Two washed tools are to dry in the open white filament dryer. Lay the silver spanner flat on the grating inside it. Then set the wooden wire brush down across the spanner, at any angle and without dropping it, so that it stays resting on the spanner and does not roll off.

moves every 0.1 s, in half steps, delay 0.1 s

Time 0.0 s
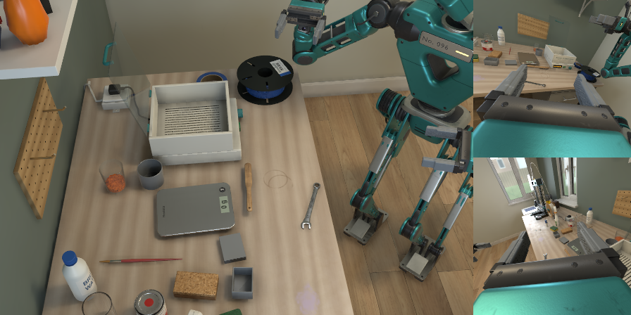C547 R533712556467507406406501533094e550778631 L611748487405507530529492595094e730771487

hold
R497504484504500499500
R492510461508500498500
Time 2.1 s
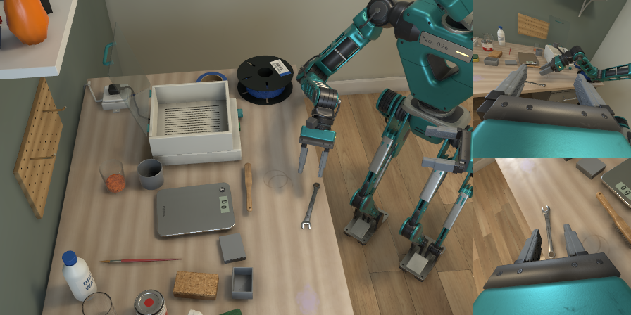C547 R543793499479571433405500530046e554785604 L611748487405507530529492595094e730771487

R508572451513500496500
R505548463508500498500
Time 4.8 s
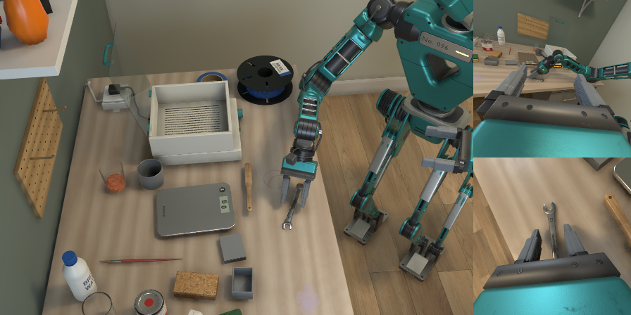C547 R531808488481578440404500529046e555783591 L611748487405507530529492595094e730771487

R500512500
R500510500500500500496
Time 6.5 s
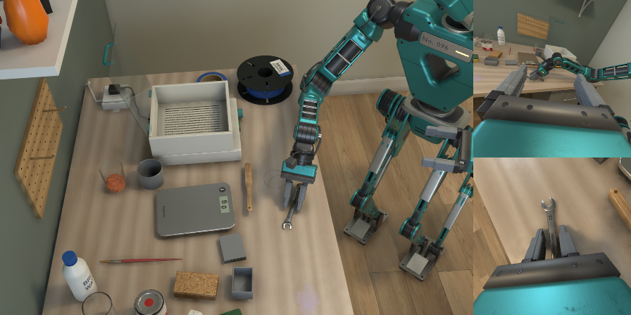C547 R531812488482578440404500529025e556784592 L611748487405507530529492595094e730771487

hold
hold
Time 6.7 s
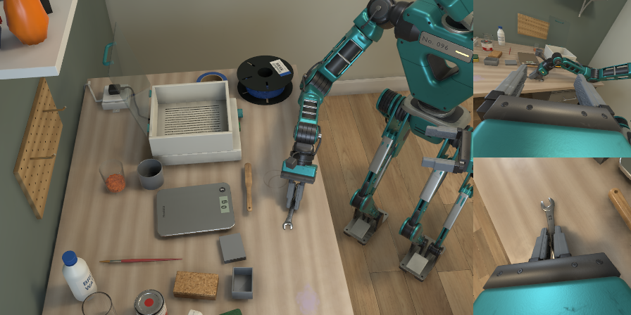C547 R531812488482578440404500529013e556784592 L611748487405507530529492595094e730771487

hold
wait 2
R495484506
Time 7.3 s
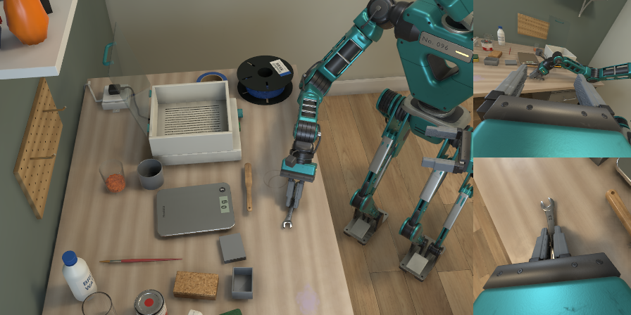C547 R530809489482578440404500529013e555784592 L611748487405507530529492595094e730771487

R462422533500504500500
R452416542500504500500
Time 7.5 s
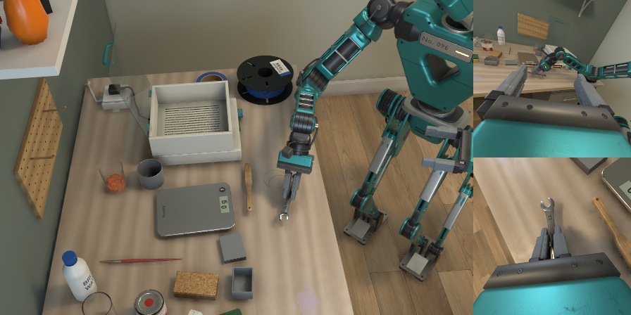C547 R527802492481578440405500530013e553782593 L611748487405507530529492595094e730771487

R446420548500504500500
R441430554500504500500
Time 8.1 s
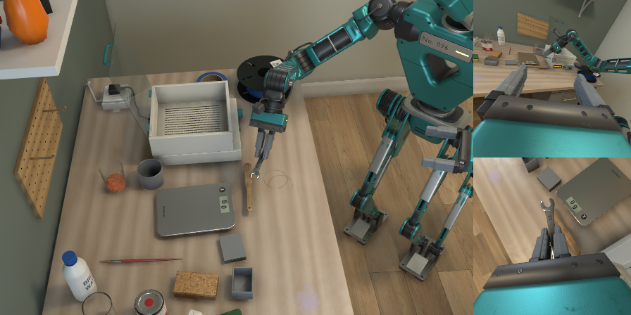C547 R507779510478578441406500534013e542771603 L611748487405507530529492595094e730771487

R425464569500504500500
R423472570500506500500
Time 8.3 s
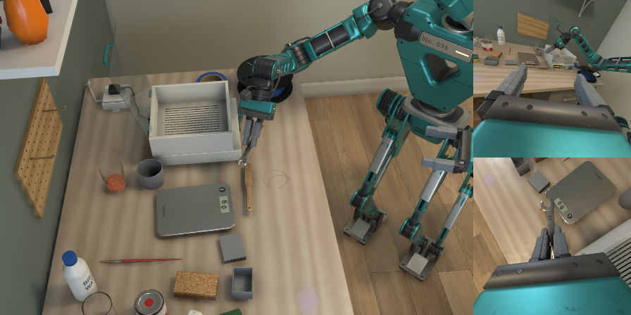C547 R498774518477578441407500536013e540768607 L611748487405507530529492595094e730771487

R422476573500506500500
R420482573500504500500
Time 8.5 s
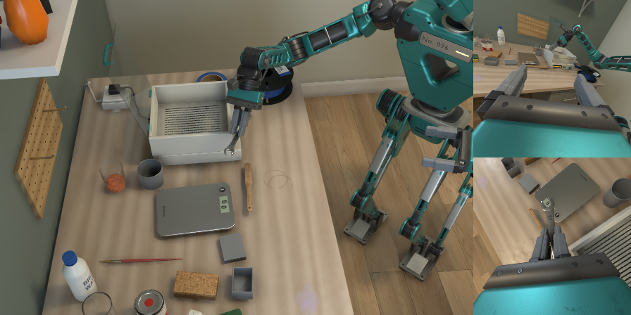C547 R490771526476578442407500538013e538765611 L611748487405507530529492595094e730771487

R420488573500504500500e493480523
R420496573500506500500e493482519
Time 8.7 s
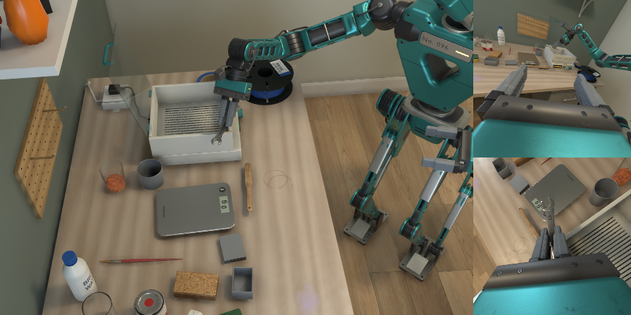C547 R481769534476578442408500539013e537762615 L611748487405507530529492595094e730771487

R423506574e493480517
R422512573501504502500
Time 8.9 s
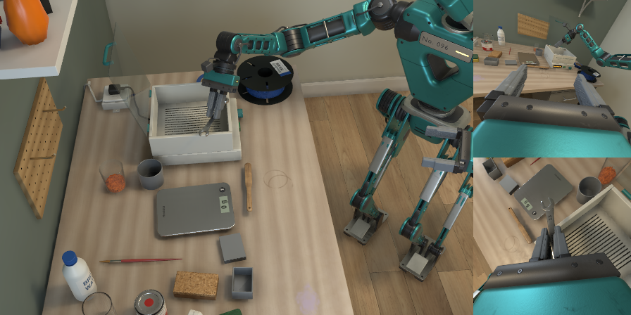C547 R472769542475578442409501541013e536760617 L611748487405507530529492595094e730771487

R425518569501506502500
R443520553
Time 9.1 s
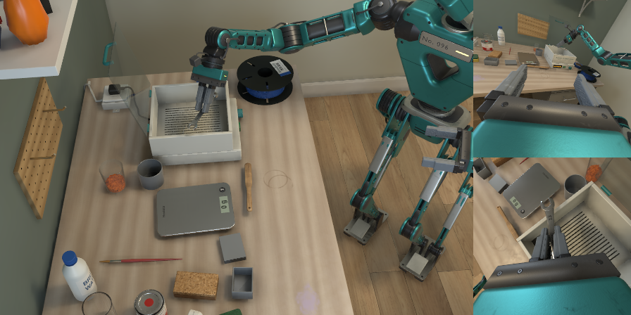C547 R463771550474578443409500542013e535757619 L611748487405507530529492595094e730771487

R463516535
R482510516
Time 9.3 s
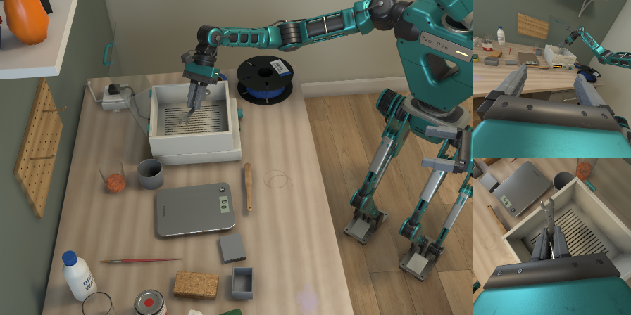C547 R458773556473578443410500543013e534755619 L611748487405507530529492595094e730771487

R495502504500502500500
hold
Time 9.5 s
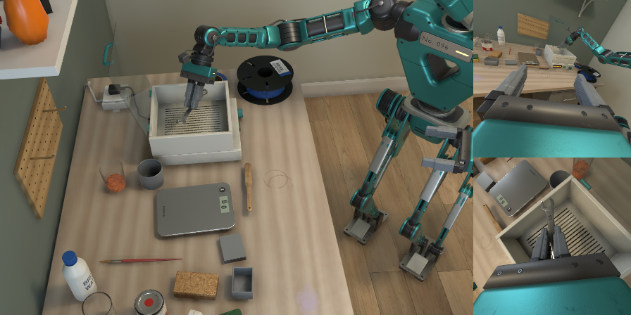C547 R456774557473578443410500543013e534755619 L611748487405507530529492595094e730771487

R502500499
R502504499
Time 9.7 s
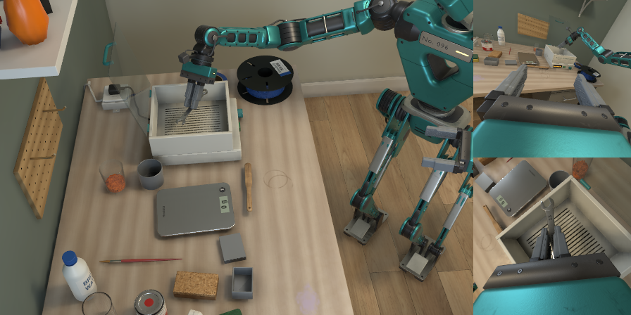C547 R456774557472578443410500544013e534755619 L611748487405507530529492595094e730771487

R500522500
R501546502
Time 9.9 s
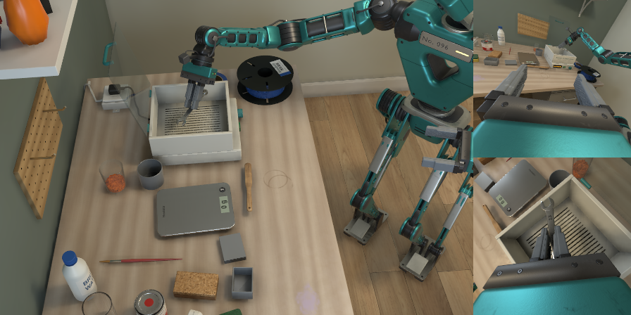C547 R456775557472578443410500544013e534755619 L611748487405507530529492595094e730771487

R503572501
R502588499
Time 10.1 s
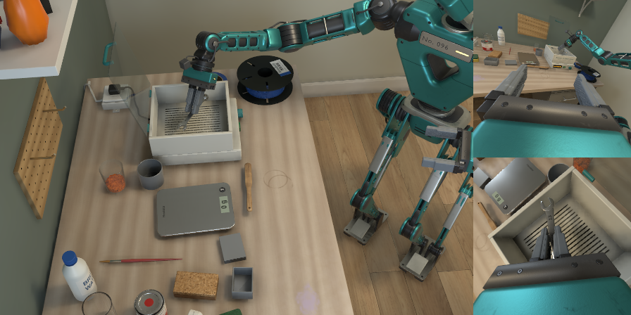C547 R456781557473578443410500544013e535757620 L611748487405507530529492595094e730771487

R500580500
R501558502
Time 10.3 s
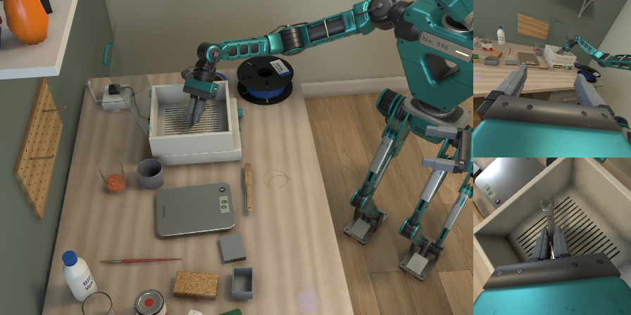C547 R457791557473578443410500544013e536760620 L611748487405507530529492595094e730771487

R503534501e506518494
R500518500
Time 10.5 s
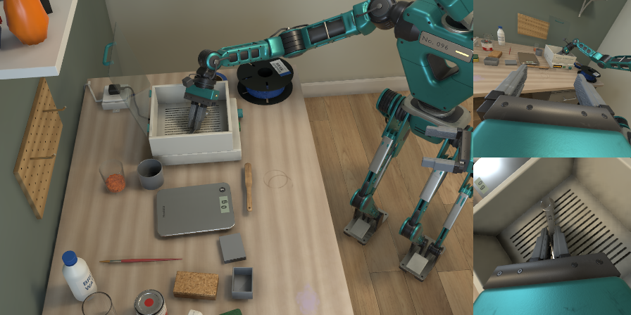C547 R457797557473578443410500544013e537763620 L611748487405507530529492595094e730771487

hold
R500502500500500500521
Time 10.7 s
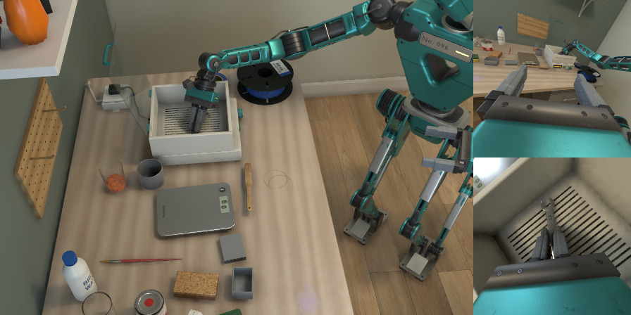C547 R457798557473578443410500544013e538764619 L611748487405507530529492595094e730771487

hold
hold
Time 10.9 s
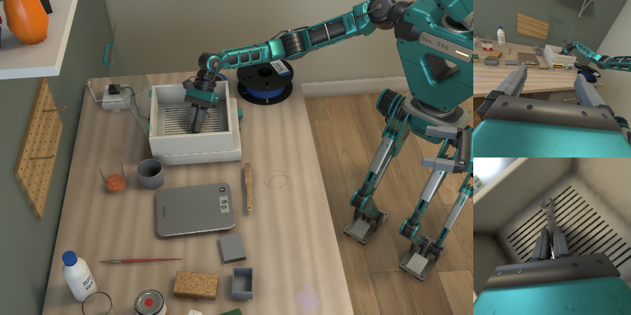C547 R457799557473578443410500544013e538764619 L611748487405507530529492595094e730771487

hold
hold
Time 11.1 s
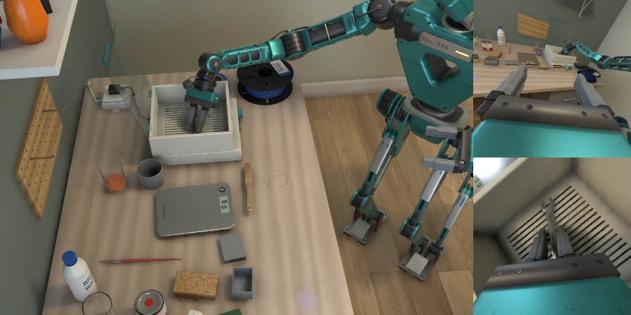C547 R457798557473578443410500544027e538764619 L611748487405507530529492595094e730771487

hold
hold
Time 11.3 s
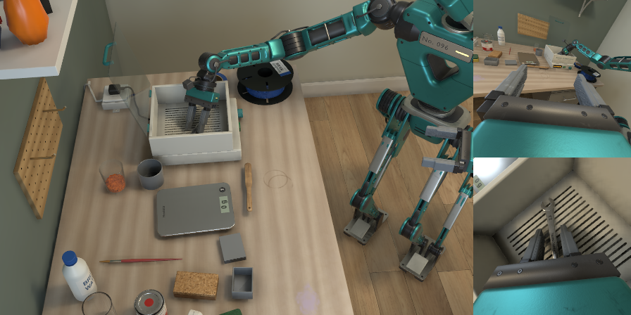C547 R457798557473578443410500544034e538764619 L611748487405507530529492595094e730771487

hold
R503486497500498500500
R506470494502496499500
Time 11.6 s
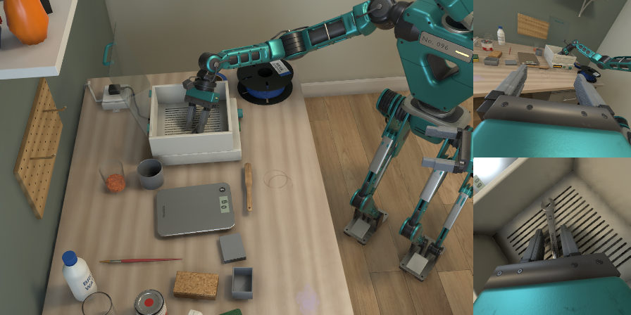C547 R457798557473578443410500544034e538764619 L611748487405507530529492595094e730771487

R517446482502494499500
R530428470504490499503
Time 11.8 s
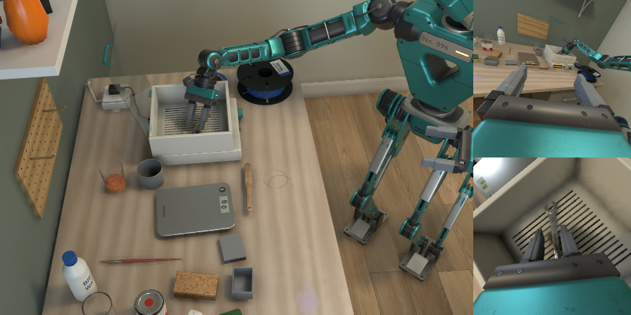C547 R458794556474578443409500542034e538763619 L611748487405507530529492595094e730771487

R544424459506486498500
R552426450506484498508
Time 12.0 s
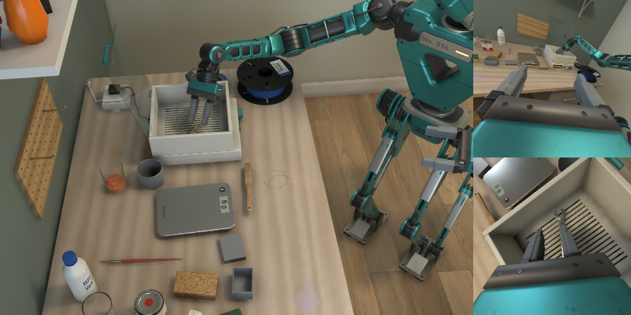C547 R462785552477579443407500538037e537761619 L611748487405507530529492595094e730771487

R558434444504484499500
R563442439504484499504
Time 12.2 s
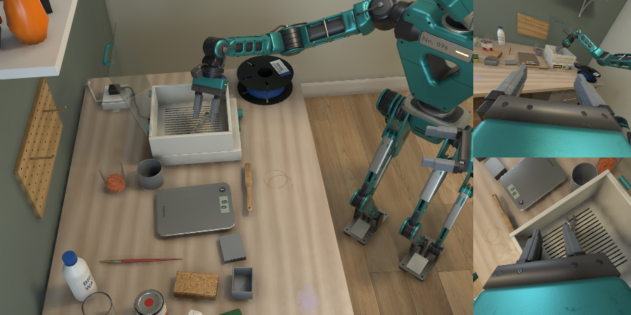C547 R468777546480580444405499532042e535759618 L611748487405507530529492595094e730771487

R566456431506484498500e496492459
R569470426506484498505e500500452
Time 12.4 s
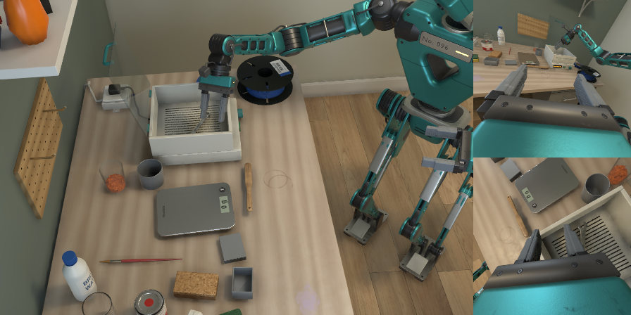C547 R475771539484581444404499526046e535757615 L611748487405507530529492595094e730771487

R569490426504484499500
R567510427504484499503
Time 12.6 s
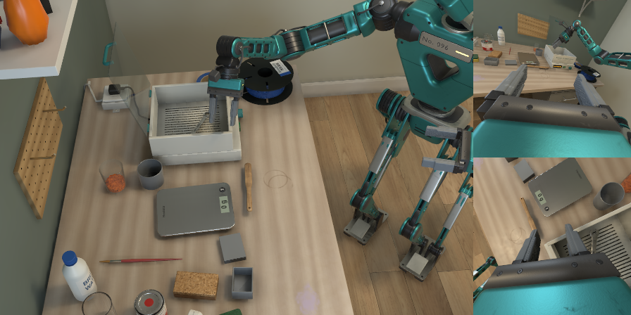C547 R483768531488583445402499520051e535757610 L611748487405507530529492595094e730771487

R558536432506486498500
R550560438506486498500
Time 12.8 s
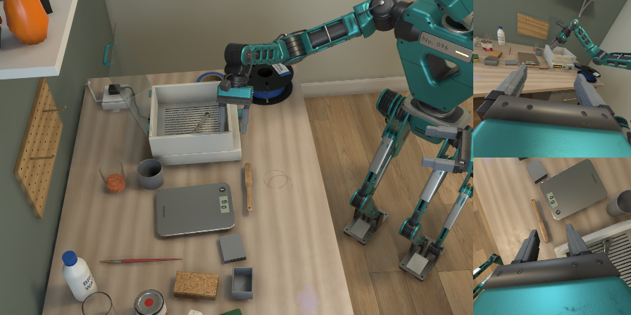C547 R490771523491584446401499514054e535758605 L611748487405507530529492595094e730771487

R538580448504484499500
R527590460504484499500
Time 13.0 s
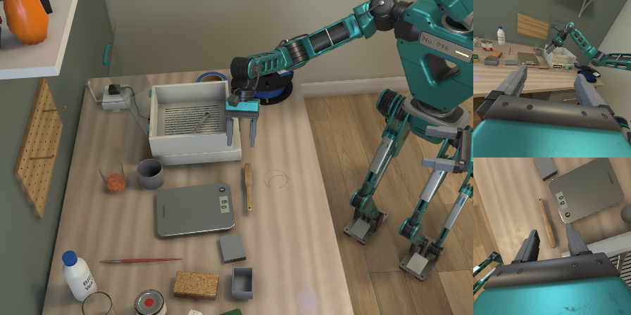C547 R496778516495585448400499509054e537760601 L611748487405507530529492595094e730771487

R518594471504486499500
R512588477502490499500e519528479
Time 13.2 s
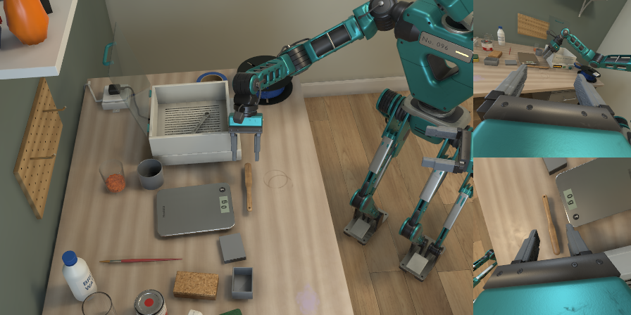C547 R498789512498586449400500503054e539763598 L611748487405507530529492595094e730771487

R507568487502494499500e516522484
R502540493
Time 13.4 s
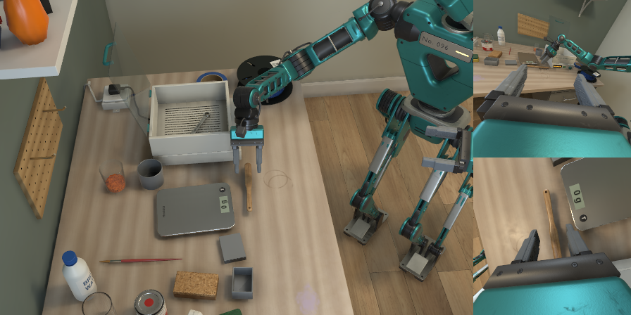C547 R499798510500586450400500499054e541766596 L611748487405507530529492595094e730771487

R499518498
hold
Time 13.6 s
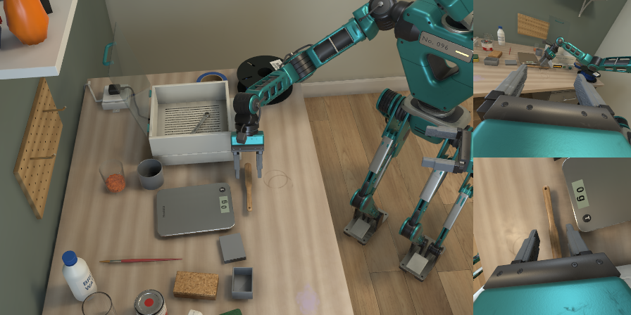C547 R500802509501587450400500499054e542768595 L611748487405507530529492595094e730771487

hold
R500498500
hold
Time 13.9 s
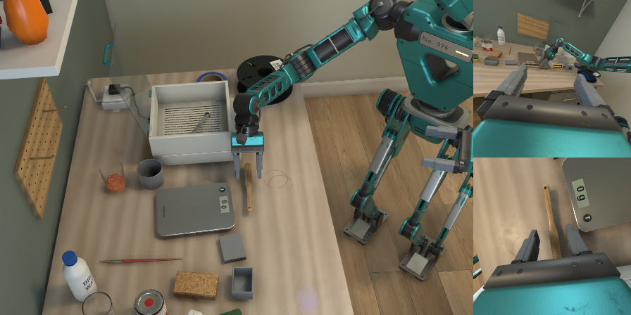C547 R500802509501587450400500499054e542768595 L611748487405507530529492595094e730771487

hold
R499508498500498500497
R501516496500498500490
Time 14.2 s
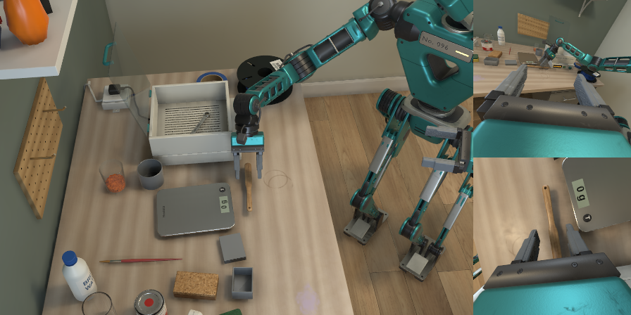C547 R499802509501587450400500499054e542768595 L611748487405507530529492595094e730771487

R501526496
R501532497500502500494
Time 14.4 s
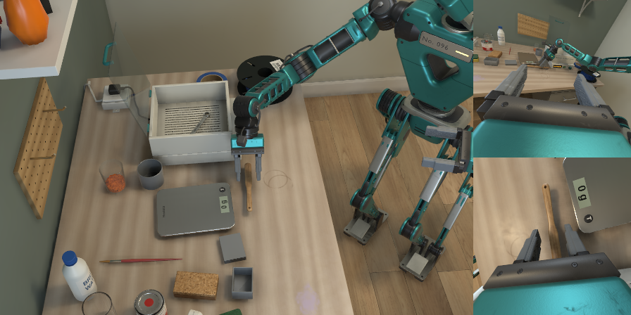C547 R499804509501587450400500498044e542768595 L611748487405507530529492595094e730771487

R502526499
R500518500500500500500
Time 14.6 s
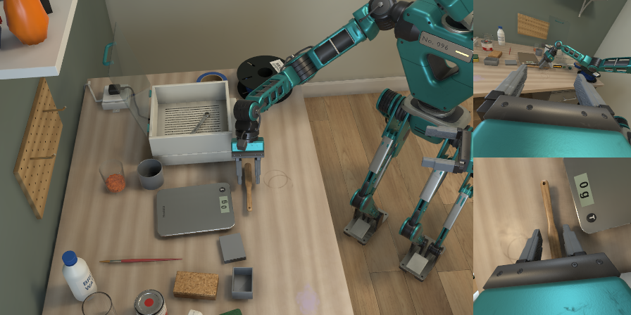C547 R500808508501587450400500499043e543769595 L611748487405507530529492595094e730771487

hold
hold
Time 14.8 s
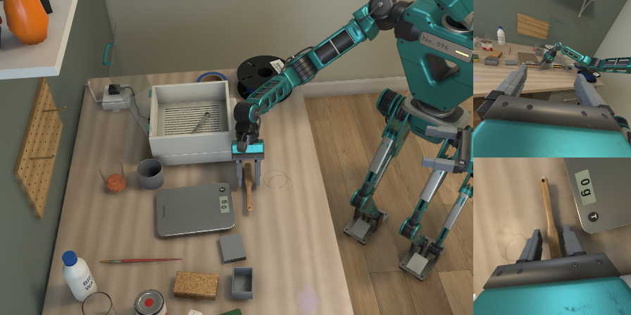C547 R500809509501587450400500499043e543770595 L611748487405507530529492595094e730771487

hold
R500500500500500500460
R500500500500500500460
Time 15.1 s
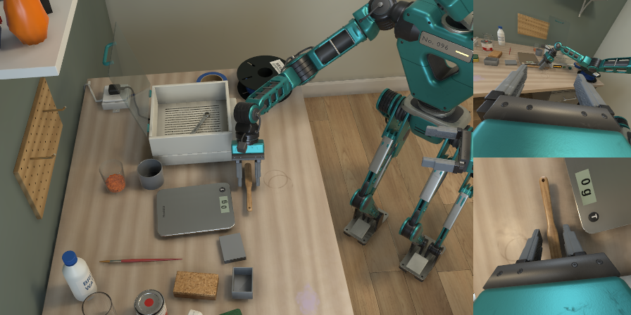C547 R500809508501587450400500499043e543770595 L611748487405507530529492595094e730771487

R500500500500500500460
R500500500500500500465
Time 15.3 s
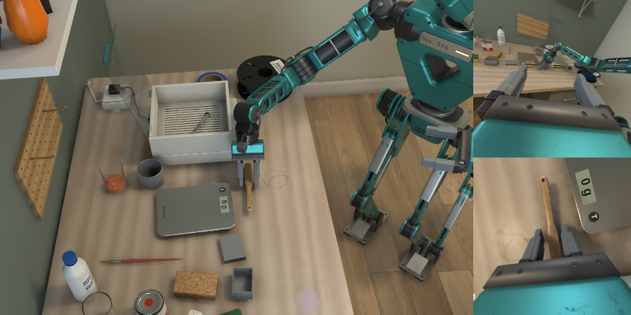C547 R500809508501587450400500499031e543770595 L611748487405507530529492595094e730771487

hold
hold
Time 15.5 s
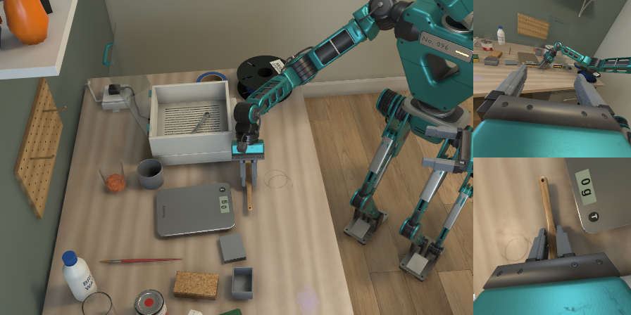C547 R500809508501587450400500499021e543770595 L611748487405507530529492595094e730771487

hold
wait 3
R498484501500504500500
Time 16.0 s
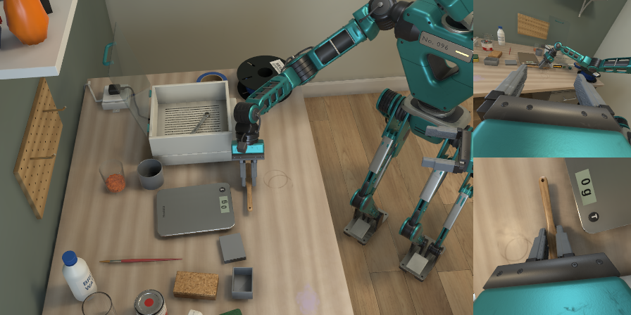C547 R500809508501587450400500499020e543770595 L611748487405507530529492595094e730771487

R498464501500508500500
R495438504500518500500
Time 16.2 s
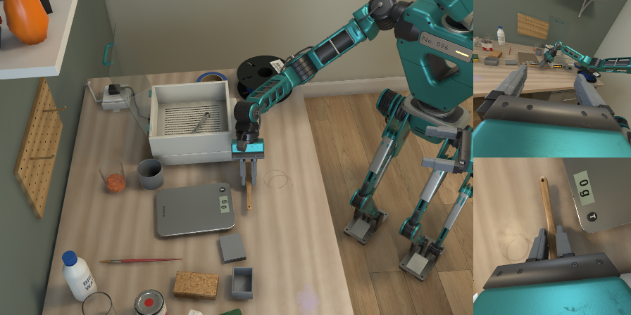C547 R499807509500586450400500501020e543770595 L611748487405507530529492595094e730771487

R492420507500528500500
R485410513500534500500e489482504
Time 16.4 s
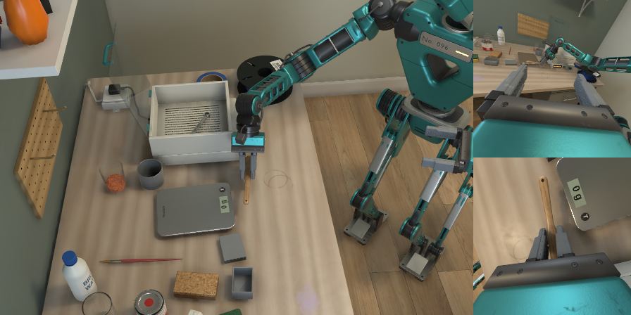C547 R499799509495587450400500509020e542768596 L611748487405507530529492595094e730771487

R480410517500536500500
R474414525500538500500
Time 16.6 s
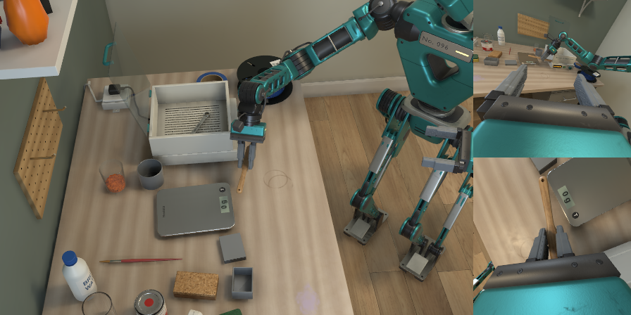C547 R497789511489586451403500523020e541766597 L611748487405507530529492595094e730771487

R467418535500538500500
R458428547500538500500
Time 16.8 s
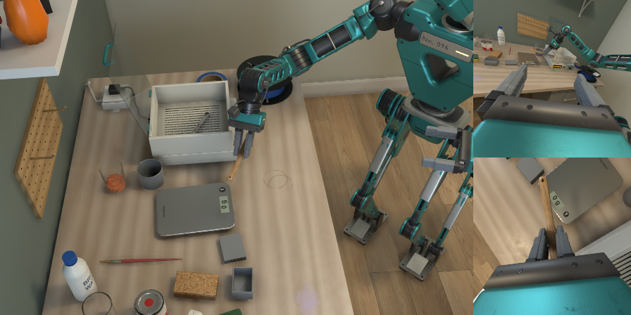C547 R494780514481586453407500537020e539763597 L611748487405507530529492595094e730771487

R450442555500538500500
R444460562500538500500
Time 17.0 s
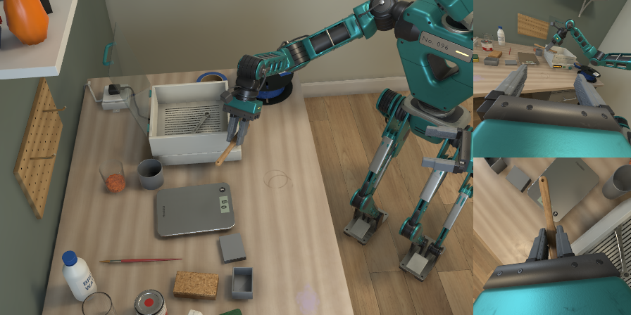C547 R489772520475586456414500550020e537760599 L611748487405507530529492595094e730771487

R438474570500538500500
R437488572500538500500e493492523
